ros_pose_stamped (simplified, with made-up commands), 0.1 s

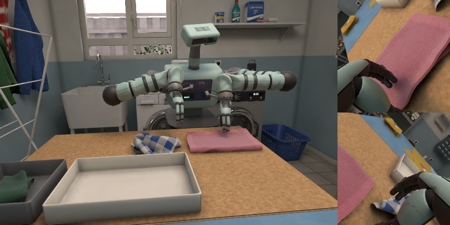R 498 -144 919, 11 0 -99, 99 -7 11, 53, tips 13 7 105, 18 72 105, 3 72 105. L 465 54 864, -10 2 -99, -99 13 10, 53, tips 13 -7 105, 17 -72 105, 4 -72 105. Base. Camera 1302 -261 1161, -96 9 -25, 10 99 -2
right_pose: {position: {x: 0.4980, y: -0.1441, z: 0.9189}, orientation: {x: 0.729, y: 0.682, z: 0.038, w: 0.039}}
right_gripper: {position: 0.0527}
right_thumb: {thumb_x: 0.0128, thumb_y: 0.0068, thumb_z: 0.1047}
right_index: {index_x: 0.0181, index_y: 0.0719, index_z: 0.1051}
right_middle: {middle_x: 0.0032, middle_y: 0.0723, middle_z: 0.1053}
left_pose: {position: {x: 0.4645, y: 0.0542, z: 0.8639}, orientation: {x: 0.657, y: -0.752, z: -0.041, w: 0.032}}
left_gripper: {position: 0.0527}
left_thumb: {thumb_x: 0.0127, thumb_y: -0.0066, thumb_z: 0.1046}
left_index: {index_x: 0.0174, index_y: -0.0716, index_z: 0.1052}
left_middle: {middle_x: 0.0035, middle_y: -0.0722, middle_z: 0.1050}
base: {forward: 0.0000, left: 0.0000, turn_left: 0.000}

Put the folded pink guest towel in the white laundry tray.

right_pose: {position: {x: 0.4884, y: -0.1256, z: 0.9061}, orientation: {x: 0.729, y: 0.682, z: 0.038, w: 0.039}}
right_gripper: {position: 0.0543}
right_thumb: {thumb_x: 0.0128, thumb_y: 0.0059, thumb_z: 0.1047}
right_index: {index_x: 0.0181, index_y: 0.0727, index_z: 0.1050}
right_middle: {middle_x: 0.0032, middle_y: 0.0730, middle_z: 0.1053}
left_pose: {position: {x: 0.4663, y: 0.0711, z: 0.8744}, orientation: {x: 0.661, y: -0.750, z: -0.032, w: 0.023}}
left_gripper: {position: 0.0542}
left_thumb: {thumb_x: 0.0127, thumb_y: -0.0057, thumb_z: 0.1046}
left_index: {index_x: 0.0174, index_y: -0.0724, index_z: 0.1052}
left_middle: {middle_x: 0.0035, middle_y: -0.0729, middle_z: 0.1050}
base: {forward: 0.0001, left: 0.0000, turn_left: 0.000}
